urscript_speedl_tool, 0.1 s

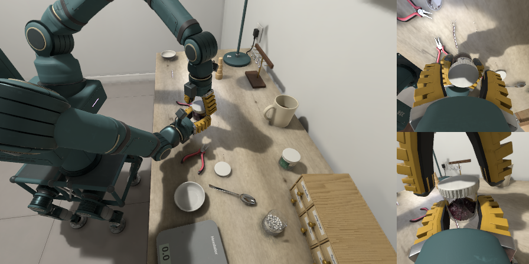R 9 477 506, 67 4 74, 74 0 -67, 47. L 8 427 505, 0 100 0, 75 0 -66, 66. Camera 565, 0 74 67, 100 -1 0

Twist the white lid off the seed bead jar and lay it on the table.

speedl(in_tool([0.000, 0.000, 0.000, 0.00, 0.00, 0.00]), a=5) # right
rq_move(147) # right
speedl(in_tool([0.000, 0.001, 0.006, 0.00, 0.00, 0.41]), a=5) # left
rq_move(135) # left
